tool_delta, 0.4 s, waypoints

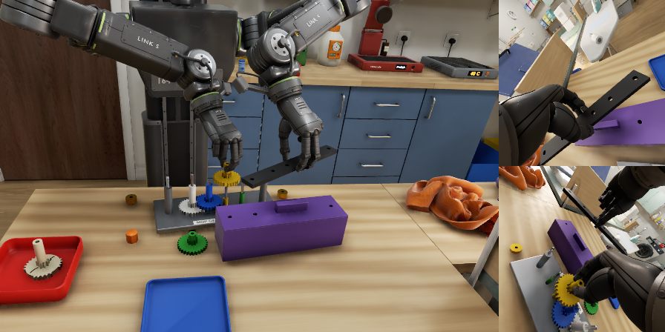R -22 361 686, 0 100 -2, 67 -2 -74, 6, tips 12 30 104, 20 49 105, 5 49 105, -9 35 47, -18 35 43. L 104 304 605, 0 100 0, -67 0 74, 23, tips 12 -21 105, 19 -57 105, 5 -57 105, -9 -36 47, -18 -35 43. Base. Camera 481, 3 47 88, 100 -7 0

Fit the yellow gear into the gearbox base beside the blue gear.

R500500506501501500494t502514495i499492497m500494498r500499501l500500500 L500500500500500501486t502482495i500509497m499508497r500500500l500500500 B500500500
